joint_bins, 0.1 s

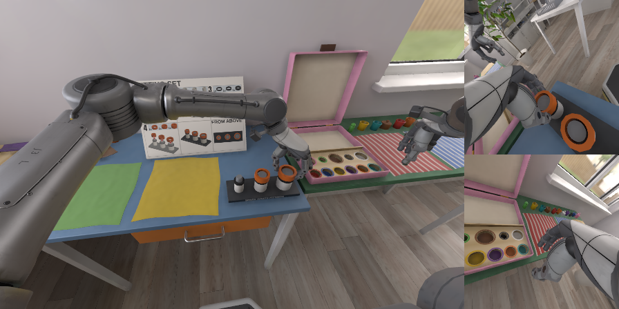R joints 115 122 -112 114 -110 72 -118, 442 -581 907, 0 0 -100, 71 -71 0, 50, tips 13 17 134, 25 84 135, 7 84 135, -11 44 71. L joints 97 17 -77 92 114 -52 -31, 478 -241 845, 1 0 -100, 47 88 0, 48, tips 13 -18 134, 26 -82 135, 7 -83 135, -11 -47 60. Torso joints 544. Base. Head -8 42. Camera 136 -15 1250, 74 -10 -67, -14 -99 0

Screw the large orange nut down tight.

128 128 128 128 128 128 128 125 128 128 128 128 128 128 128 128 128 128 128 128 128 127 129 127 129 126 124 82 128 128 128 128 128 128 128 128 128 128 128 128 128 128 128 128 128 128
